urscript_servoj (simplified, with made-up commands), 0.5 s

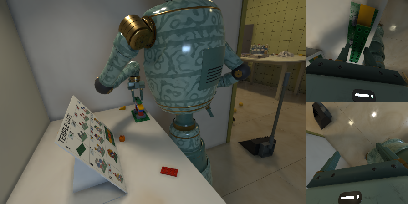R joints -44 9 0 117 134 111 113, 26 -335 732, -34 -30 -89, -62 78 -3, 110. L joints 45 20 -68 106 105 -139 103, 334 78 883, -14 9 -99, -41 -91 -2, 43. Torso joints 396. Base. Camera -492 624 1240, 72 -59 -37, -66 -75 -8
right: servoj([-0.7618, 0.1520, -0.0042, 2.0492, 2.3400, 1.9324, 1.9774])
right: rq_move(0)
left: servoj([0.7821, 0.3525, -1.1824, 1.8451, 1.8404, -2.4335, 1.7924])
left: rq_move(156)
set_torso([0.396])
set_base([0.000, 0.000, 0.0000])

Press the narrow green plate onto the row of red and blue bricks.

right: servoj([-0.7612, 0.1515, -0.0043, 2.0478, 2.3402, 1.9315, 1.9779])
left: servoj([0.7949, 0.3558, -1.1884, 1.8518, 1.8565, -2.4357, 1.8042])
set_base([0.000, 0.000, -0.0001])
